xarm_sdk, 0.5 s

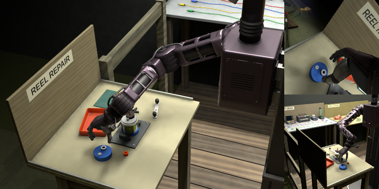R 519 148 84, 0 0 -100, 100 2 0, 55, tips 13 7 105, 20 73 106, 5 74 106, -9 33 56, -18 33 50. Base. Camera -99 1067 1075, 35 -73 -59, -92 -39 -6
arm.set_servo_cartesian([518.6, 147.7, 83.8, 179.8, 0.0, 91.0])
arm.set_gripper_position(575)
arm.move_thumb(12.8, 6.5, 104.7)
arm.move_index(20.2, 73.5, 105.7)
arm.move_middle(5.2, 73.8, 105.5)
arm.move_ring(-8.6, 33.5, 55.7)
arm.move_little(-18.2, 33.0, 50.1)
base.move(0.0, 0.0, 0.0)

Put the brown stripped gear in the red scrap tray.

arm.set_servo_cartesian([503.9, 94.5, 147.5, 179.7, 0.0, 93.9])
arm.set_gripper_position(485)
arm.move_thumb(12.8, 10.6, 104.3)
arm.move_index(20.2, 69.0, 105.8)
arm.move_middle(5.2, 67.4, 105.6)
arm.move_ring(-8.6, 34.5, 55.7)
arm.move_little(-17.2, 32.9, 50.1)
base.move(0.1, 0.0, 0.0)
